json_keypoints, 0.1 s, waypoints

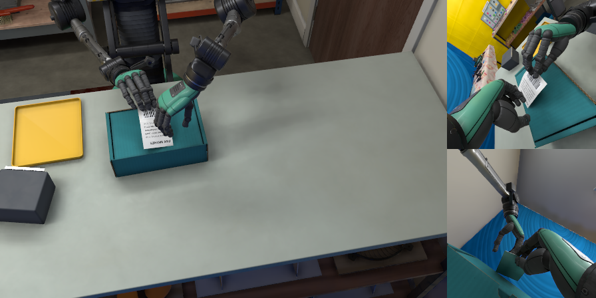R 541 28 937, 91 33 -26, 21 16 96, 0, tips 15 40 124, 21 51 126, 4 52 125, -12 52 121, -28 49 109. L 613 85 934, 19 3 -98, -10 99 1, 26, tips 15 -26 124, 21 -67 126, 4 -67 125, -13 -68 122, -27 -70 109. Base. Camera 1354 64 1885, -56 11 -82, 18 98 1
{"right": {"points": [432.2, -11.9, 967.6, 538.8, 26.6, 927.0, 543.1, 29.9, 946.2], "thumb": [15.2, 40.4, 123.7], "index": [21.3, 51.1, 125.8], "middle": [4.3, 52.0, 124.9], "ring": [-12.1, 51.6, 121.2], "little": [-27.7, 48.8, 108.9]}, "left": {"points": [590.8, 81.8, 1051.6, 611.0, 108.1, 934.0, 615.8, 62.1, 933.6], "thumb": [14.9, -25.9, 124.4], "index": [21.0, -67.5, 125.6], "middle": [4.0, -66.9, 125.1], "ring": [-12.6, -67.8, 121.7], "little": [-27.2, -69.9, 109.1]}, "base": [0.0, 0.0, 0.000]}

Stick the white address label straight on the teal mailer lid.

{"right": {"points": [421.3, -11.6, 949.9, 526.3, 26.7, 904.9, 531.4, 30.1, 924.3], "thumb": [16.3, 49.4, 121.0], "index": [20.2, 44.9, 123.3], "middle": [4.5, 49.3, 123.6], "ring": [-13.0, 50.6, 122.0], "little": [-27.7, 49.4, 108.9]}, "left": {"points": [603.2, 37.0, 1031.8, 622.4, 60.3, 913.4, 627.9, 14.2, 914.3], "thumb": [14.8, -25.7, 124.3], "index": [20.9, -67.5, 125.6], "middle": [3.9, -66.9, 125.2], "ring": [-12.6, -68.3, 121.8], "little": [-27.2, -69.7, 109.0]}, "base": [-0.4, 0.3, 0.000]}
